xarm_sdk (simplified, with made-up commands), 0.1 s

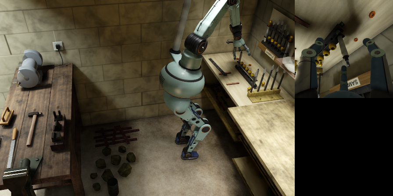R 459 203 845, 37 -5 -93, 90 26 35, 113, tips 0 -66 152, 55 32 152, -55 32 152. Base. Camera -709 -1613 1963, 16 77 -62, 98 -20 0
arm.set_servo_cartesian([459.4, 202.9, 844.9, 159.5, 8.3, 102.9])
arm.set_gripper_position(675)
arm.move_thumb(0.0, -65.8, 151.9)
arm.move_index(54.6, 32.0, 152.2)
arm.move_middle(-55.5, 32.3, 152.2)
base.move(0.0, 0.0, 0.0)

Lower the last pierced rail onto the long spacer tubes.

arm.set_servo_cartesian([459.4, 203.1, 845.1, 159.5, 8.3, 102.9])
arm.set_gripper_position(850)
arm.move_thumb(0.0, -81.5, 146.9)
arm.move_index(71.1, 40.8, 146.3)
arm.move_middle(-71.3, 41.4, 146.2)
